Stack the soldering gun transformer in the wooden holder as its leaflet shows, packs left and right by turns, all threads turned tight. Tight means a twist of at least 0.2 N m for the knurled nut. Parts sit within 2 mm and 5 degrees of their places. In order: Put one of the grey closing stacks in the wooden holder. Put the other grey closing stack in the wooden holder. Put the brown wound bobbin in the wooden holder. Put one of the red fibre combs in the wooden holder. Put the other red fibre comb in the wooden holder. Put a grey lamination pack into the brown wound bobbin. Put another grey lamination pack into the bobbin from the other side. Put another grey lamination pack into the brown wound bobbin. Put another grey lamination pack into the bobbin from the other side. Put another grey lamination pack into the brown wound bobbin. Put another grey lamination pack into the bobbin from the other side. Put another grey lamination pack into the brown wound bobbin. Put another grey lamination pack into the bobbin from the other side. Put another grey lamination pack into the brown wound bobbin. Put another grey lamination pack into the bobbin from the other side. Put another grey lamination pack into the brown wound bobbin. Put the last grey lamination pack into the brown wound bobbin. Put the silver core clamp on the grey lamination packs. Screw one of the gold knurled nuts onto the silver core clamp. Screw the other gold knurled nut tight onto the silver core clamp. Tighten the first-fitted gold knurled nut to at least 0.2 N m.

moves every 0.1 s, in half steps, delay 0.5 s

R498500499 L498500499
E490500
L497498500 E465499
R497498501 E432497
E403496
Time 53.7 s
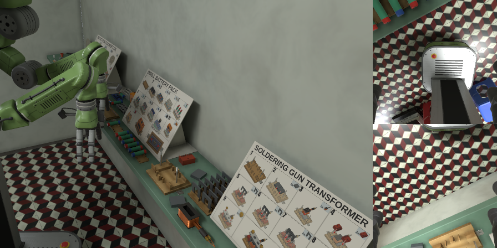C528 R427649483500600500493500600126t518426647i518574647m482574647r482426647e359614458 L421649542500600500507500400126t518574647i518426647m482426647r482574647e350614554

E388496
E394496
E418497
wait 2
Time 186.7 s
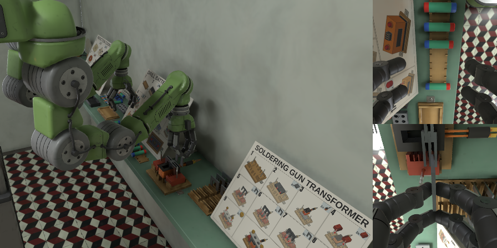C528 R501659499510598482585501553000t518493646i518506646m482505645r482496645e452620449 L435658587500600500414500448066t518541646i518459646m482459646r482541647e395623527

hold
hold
hold
R500508497504500495500
R500518497505500491500
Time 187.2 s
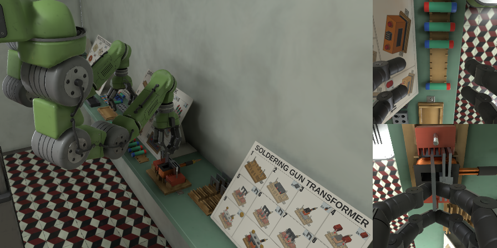C528 R492662505510598483585500553000t518493646i518506646m482505645r482496645e450622451 L435658587500600500414500448066t518541646i518459646m482459646r482541647e395623527

R501520498504500493500e494520492
R501516498e497508495
R501514498503500497500e495508493
R503514500504498495500e495514493
R501512498504498495500e498516496 Le502498501
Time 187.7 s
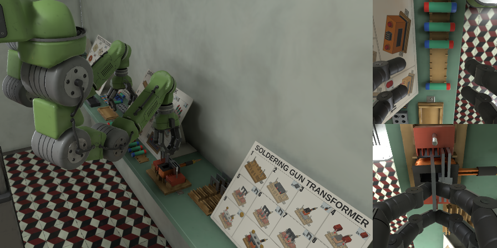C528 R492664505513598485585497553000t518493646i518506646m482505645r482496645e449625450 L435658587500600500414500448066t518541646i518459646m482459646r482541647e395623527

R500512497
R500512497
R498512499
R500508500497500503500
R500506500496500507500
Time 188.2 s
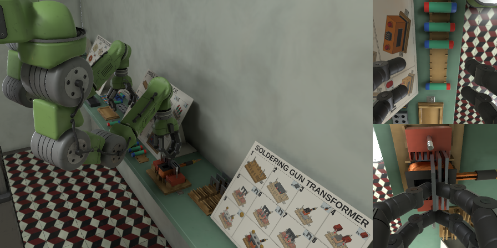C528 R493668506517598487584492553000t518493646i518506646m482505645r482496645e447628448 L435658587500600500414500448066t518541646i518459646m482459646r482541647e395623527

hold
hold
hold
hold
hold
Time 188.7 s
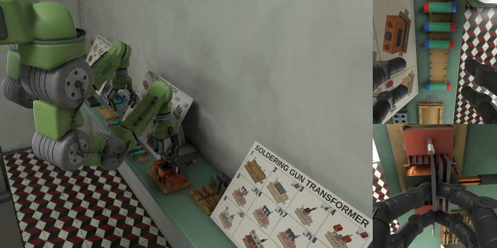C528 R493671506515598486585495553000t518493646i518506646m482505645r482496645e448629449 L435658587500600500414500448066t518541646i518459646m482459646r482541647e395623527

R500500497t500517491i500475486m500477487r500523486
Rt500499500i500499500m500499500r500501500
Ri500501500m500501500r500499500
Rt500499500i500502500m500501500r500499500
Rt500500499i500502499m500501499r500499499
Rt500499499i500502499m500502499r500498499
Rt500498499i500503499
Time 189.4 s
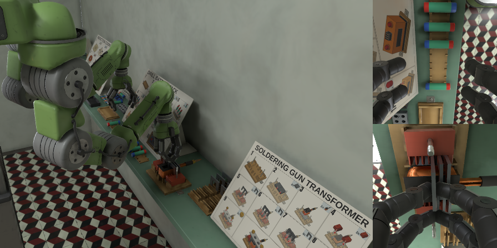C528 R493672506514598486585495553000t518492646i518506646m482505645r482496646e448629449 L435658587500600500414500448066t518541646i518459646m482459646r482541647e395623527

Rt500498500i500504500m500503500r500496500
R501496496i500503501m500503501r500496501
R514484493503500500500i500502501m500503501r500496501
R530474487507500498500t500499501
R561478476512498495500m500502501
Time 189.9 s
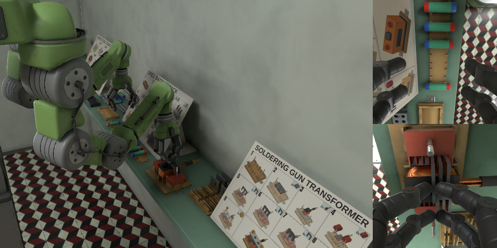C528 R493672506514598486585495553004t518489646i518509646m482508645r482492645e448629449 L435658587500600500414500448066t518541646i518459646m482459646r482541647e395623527

R587488464518498492500i500501500
R598496461522498490500
R599502462523498491500
R598510463523498491500
R591520465522498490500
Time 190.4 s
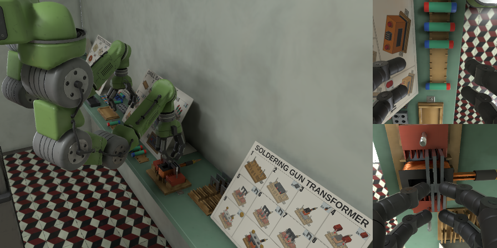C528 R498668504515598490584493553009t518487647i518512646m482512646r482488646e450629447 L435658587500600500414500448066t518541646i518459646m482459646r482541647e395623527

R568532474515498492500r500499500
R539540483508500494500
R515528492504500495500
hold
hold
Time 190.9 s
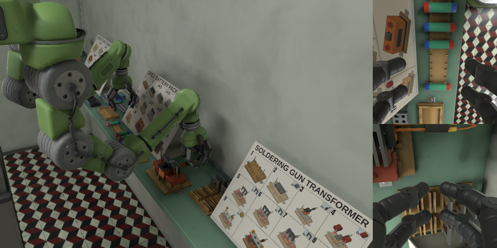C528 R525669496522597510582476552010t518487647i518513646m482513646r482488646e457635440 L435658587500600500414500448066t518541646i518459646m482459646r482541647e395623527

hold
hold
hold
R502514501
R503528503502500501500
